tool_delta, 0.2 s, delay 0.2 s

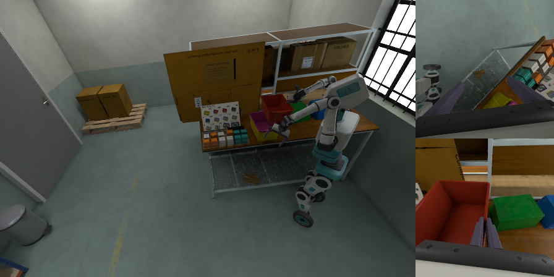R 687 963 1589, -11 71 69, 99 13 2, 9. L 443 1063 1166, -25 94 23, -83 -33 44, 128. Base. Camera 2202, -6 64 76, 100 9 0

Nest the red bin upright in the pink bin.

R502502498501500501491 L499500499500500500500 B516500527
